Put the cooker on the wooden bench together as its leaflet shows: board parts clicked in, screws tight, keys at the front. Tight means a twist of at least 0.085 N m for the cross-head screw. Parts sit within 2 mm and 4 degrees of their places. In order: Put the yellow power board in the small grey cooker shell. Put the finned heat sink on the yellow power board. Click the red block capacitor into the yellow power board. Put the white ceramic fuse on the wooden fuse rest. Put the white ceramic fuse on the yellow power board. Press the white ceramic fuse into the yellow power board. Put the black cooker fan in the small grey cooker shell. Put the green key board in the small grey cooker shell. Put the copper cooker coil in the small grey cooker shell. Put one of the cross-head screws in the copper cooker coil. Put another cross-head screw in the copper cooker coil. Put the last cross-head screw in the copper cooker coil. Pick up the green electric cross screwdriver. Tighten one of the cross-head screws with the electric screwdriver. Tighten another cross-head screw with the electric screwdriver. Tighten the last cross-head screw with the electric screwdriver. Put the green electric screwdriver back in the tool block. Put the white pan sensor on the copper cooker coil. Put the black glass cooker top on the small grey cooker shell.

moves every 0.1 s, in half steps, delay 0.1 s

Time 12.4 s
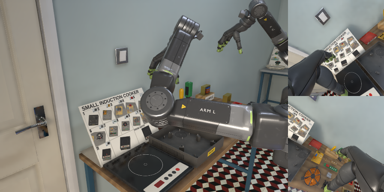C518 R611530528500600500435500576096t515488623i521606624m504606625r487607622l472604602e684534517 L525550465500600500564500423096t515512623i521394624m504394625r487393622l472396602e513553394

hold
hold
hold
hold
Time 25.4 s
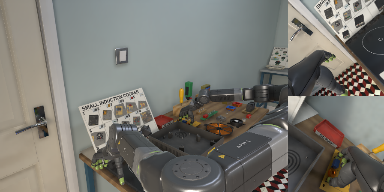C518 R568646561500600500429500570038t515510624i515583625m506544574r490540566l478539559e658584514 L474620409500600500565500424096t515512623i521394624m504394625r487393622l472396602e523560320

Ri500495500
Ri500499500
Rt501510499i501492499m500500499r500500499l501500499
Rt501521498i502483497m500500497r500500497l501500497
Rt502528496i503475495
R501486499m500500497r500500497
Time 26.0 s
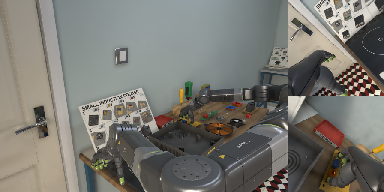C518 R568646561500600500429500570036t515511624i515579625m506544573r490540565l479539558e658584514 L474620409500600500565500424096t515512623i521394624m504394625r487393622l472396602e523560320

R501464499t501528495i502474494m500500497r500500497l500500498
R501436496m500500497l500500498
R504412487501500499500t502527495m500500497r500500497l500501498
R505416463
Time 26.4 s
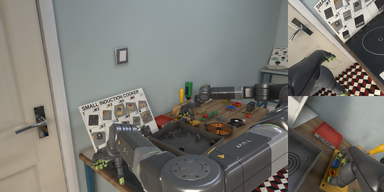C518 R568640561500600500429500570034t515512624i515579625m506544569r490540561l479540555e659581515 L474620409500600500565500424096t515512623i521394624m504394625r487393622l472396602e523560320

R504440432501500499500i503474495m500500497r500501497l500501498
R507472407e530490506
R508488397501500499500t501527495m500500497l500501498e524496504
R499496394503500497500m500500497r500501498l500501498
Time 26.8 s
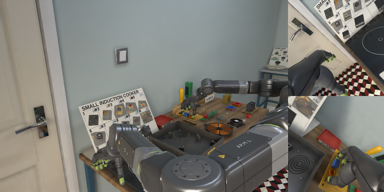C518 R569628549501600501429500570034t515512624i515579625m506544566r490541558l478541553e665577518 L474620409500600500565500424096t515512623i521394624m504394625r487393622l472396602e523560320

R488500397
R466498400500500497500
R447498413i503473494m500501499r499502499
R431500422503500497500e418504482
